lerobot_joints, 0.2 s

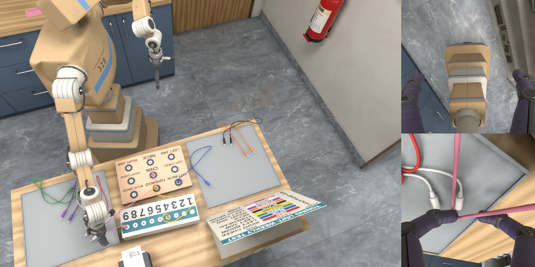R joints 4 41 61 73 -6 -103 -19, 127 -780 36, -21 -25 -95, 75 -67 0, 24, tips 0 -21 128, 0 20 130. L joints 118 -14 -102 78 -76 29 -87, 347 -18 187, 0 0 -100, 0 -100 0, 126, tips 0 75 146, 0 -74 147. Torso joints 530. Base. Camera 520 -963 1310, 3 48 -88, 100 0 3
{"right_j1.pos": 4.3, "right_j2.pos": 41.2, "right_j3.pos": 60.8, "right_j4.pos": 73.0, "right_j5.pos": -6.0, "right_j6.pos": -103.2, "right_j7.pos": -18.8, "right_grip.pos": 19, "right_thumb_x.pos": 0.0, "right_thumb_y.pos": -21.2, "right_thumb_z.pos": 128.4, "right_index_x.pos": 0.0, "right_index_y.pos": 19.7, "right_index_z.pos": 130.3, "left_j1.pos": 117.9, "left_j2.pos": -14.5, "left_j3.pos": -102.5, "left_j4.pos": 78.3, "left_j5.pos": -76.2, "left_j6.pos": 29.3, "left_j7.pos": -86.6, "left_grip.pos": 100, "left_thumb_x.pos": 0.0, "left_thumb_y.pos": 74.6, "left_thumb_z.pos": 146.0, "left_index_x.pos": 0.0, "left_index_y.pos": -74.0, "left_index_z.pos": 146.6, "t1.pos": 530.2, "forward.pos": 0.0, "left.pos": 0.0, "turn_left.pos": 0.0}

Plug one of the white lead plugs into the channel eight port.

{"right_j1.pos": 4.8, "right_j2.pos": 43.0, "right_j3.pos": 62.3, "right_j4.pos": 77.3, "right_j5.pos": -6.6, "right_j6.pos": -108.7, "right_j7.pos": -20.2, "right_grip.pos": 31, "right_thumb_x.pos": 0.0, "right_thumb_y.pos": -35.6, "right_thumb_z.pos": 136.4, "right_index_x.pos": 0.0, "right_index_y.pos": 20.3, "right_index_z.pos": 130.5, "left_j1.pos": 117.9, "left_j2.pos": -14.3, "left_j3.pos": -102.4, "left_j4.pos": 78.4, "left_j5.pos": -76.2, "left_j6.pos": 29.3, "left_j7.pos": -86.5, "left_grip.pos": 100, "left_thumb_x.pos": 0.0, "left_thumb_y.pos": 74.6, "left_thumb_z.pos": 146.0, "left_index_x.pos": 0.0, "left_index_y.pos": -74.0, "left_index_z.pos": 146.6, "t1.pos": 530.0, "forward.pos": 0.0, "left.pos": 0.1, "turn_left.pos": 0.0}
